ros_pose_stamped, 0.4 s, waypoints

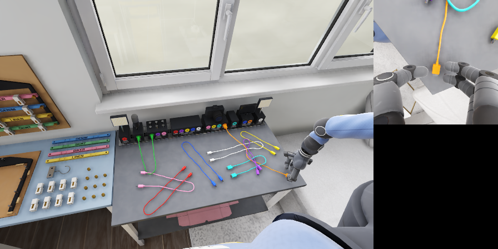R 417 -677 33, -6 5 -100, 77 -64 -8, 32, tips 0 -28 159, 15 26 160, -15 27 160. Base. Head -16 49. Camera 128 35 961, 63 -21 -75, -28 -96 3
pose: {position: {x: 0.4172, y: -0.6774, z: 0.0334}, orientation: {x: -0.904, y: -0.425, z: 0.019, w: 0.035}}
gripper: {position: 0.0319}
thumb: {thumb_x: 0.0000, thumb_y: -0.0277, thumb_z: 0.1587}
index: {index_x: 0.0152, index_y: 0.0264, index_z: 0.1597}
middle: {middle_x: -0.0152, middle_y: 0.0268, middle_z: 0.1604}
base: {forward: 0.0000, left: 0.0000, turn_left: 0.000}
head: {pan: -0.284, tilt: 0.851}

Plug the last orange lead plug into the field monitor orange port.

pose: {position: {x: 0.4179, y: -0.6761, z: 0.0033}, orientation: {x: -0.904, y: -0.425, z: 0.018, w: 0.034}}
gripper: {position: 0.0317}
thumb: {thumb_x: 0.0000, thumb_y: -0.0278, thumb_z: 0.1589}
index: {index_x: 0.0152, index_y: 0.0263, index_z: 0.1598}
middle: {middle_x: -0.0152, middle_y: 0.0265, middle_z: 0.1603}
base: {forward: -0.0001, left: 0.0000, turn_left: 0.000}
